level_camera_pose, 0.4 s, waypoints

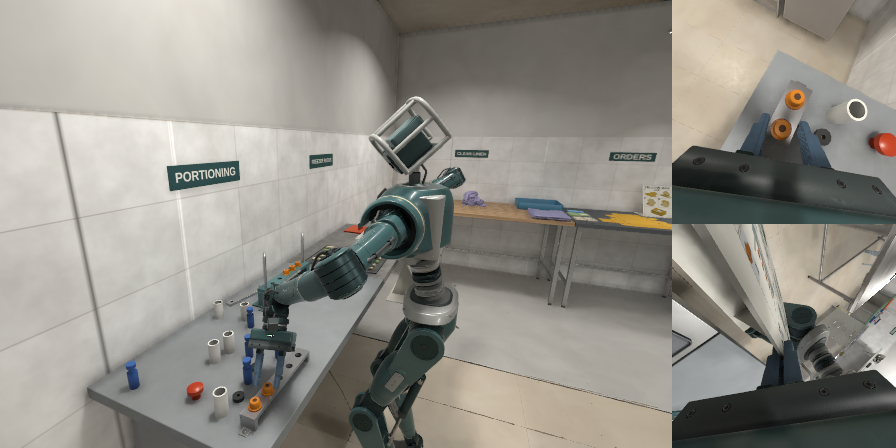R 349 451 1463, 13 68 -72, 80 -50 -33, 2. L -166 575 660, -8 82 -57, -99 0 15, 40. Base. Camera 638, 0 25 97, 100 -1 0
R587613616513568428580450467002 L458644415492582443401500515040 B500500500

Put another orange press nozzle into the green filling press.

R587613616513568428580450467000 L458645415
